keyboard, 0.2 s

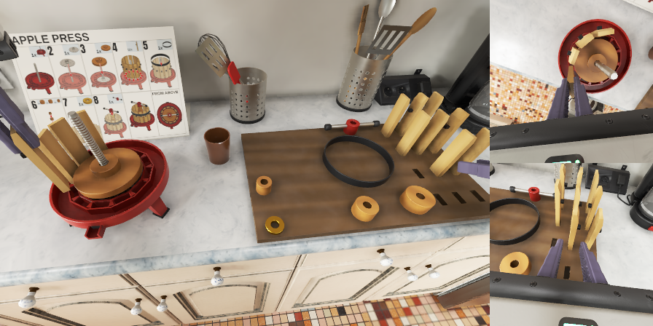R 496 360 332, -9 61 79, 99 1 11, 34. L -346 232 268, 0 100 0, 81 0 59, 11. Base. Head 1 46. Camera 456, 0 72 69, 100 0 0

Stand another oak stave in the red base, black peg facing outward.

R> f4 w8 L> a3 f5 w7 j1 x11
